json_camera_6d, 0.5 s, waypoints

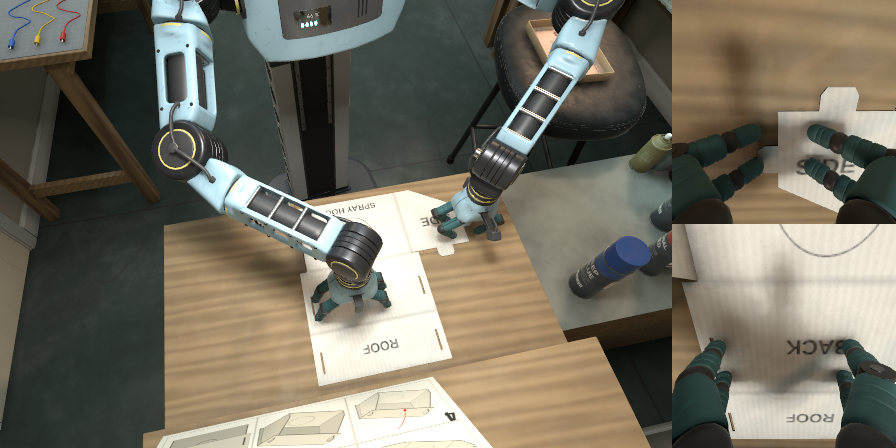R 30 148 816, 1 48 87, 98 -18 9, 112, tips 18 -67 131, 19 67 130, -19 66 131, -19 -67 131. L 266 10 906, -4 50 86, -98 15 -14, 39, tips 19 27 112, 19 -27 112, -19 -27 111, -19 27 111. Base. Camera 801, -1 -48 -88
{"right": {"position": [0.030, 0.148, 0.816], "rotation": [-0.197, -0.857, 0.477, 0.980, -0.177, 0.086], "gripper": 0.112, "thumb": [0.018, -0.067, 0.131], "index": [0.019, 0.067, 0.130], "middle": [-0.019, 0.066, 0.131], "ring": [-0.019, -0.067, 0.131]}, "left": {"position": [0.266, 0.010, 0.906], "rotation": [0.199, 0.852, -0.483, -0.979, 0.152, -0.135], "gripper": 0.039, "thumb": [0.019, 0.027, 0.112], "index": [0.019, -0.027, 0.112], "middle": [-0.019, -0.027, 0.111], "ring": [-0.019, 0.027, 0.111]}, "base": [0.000, 0.000, 0.000]}

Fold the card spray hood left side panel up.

{"right": {"position": [0.029, 0.151, 0.823], "rotation": [-0.196, -0.858, 0.474, 0.980, -0.176, 0.087], "gripper": 0.102, "thumb": [0.019, -0.064, 0.132], "index": [0.019, 0.065, 0.132], "middle": [-0.019, 0.065, 0.132], "ring": [-0.019, -0.064, 0.132]}, "left": {"position": [0.262, 0.012, 0.906], "rotation": [0.199, 0.852, -0.484, -0.979, 0.150, -0.138], "gripper": 0.039, "thumb": [0.019, 0.027, 0.112], "index": [0.019, -0.027, 0.111], "middle": [-0.019, -0.028, 0.112], "ring": [-0.019, 0.028, 0.112]}, "base": [0.000, 0.000, 0.000]}
